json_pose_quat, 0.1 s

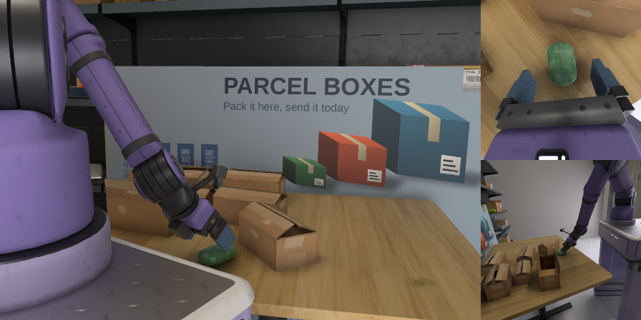R 699 61 807, 64 -8 -77, -12 -99 1, 94. Camera 29 -481 1135, 81 56 -19, 57 -82 0
{"arm": {"position": [0.699, 0.061, 0.807], "rotation": [0.023, 0.938, -0.055, 0.342], "gripper": 0.094}}

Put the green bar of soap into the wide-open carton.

{"arm": {"position": [0.707, 0.060, 0.790], "rotation": [0.024, 0.938, -0.055, 0.342]}}
